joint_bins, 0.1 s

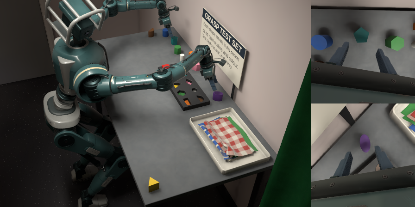R joints 99 24 -99 58 79 -80 66, 668 -229 93, 33 -20 -92, -51 -86 1, 54. L joints 100 42 -101 57 98 -74 3, 645 352 92, 29 -7 -95, -21 -98 1, 66. Torso joints 268. Base. Camera -117 -1516 1247, 25 71 -66, 94 -33 0

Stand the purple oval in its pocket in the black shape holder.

128 127 128 126 128 128 129 125 128 127 128 127 128 128 127 152 128 128 128 128
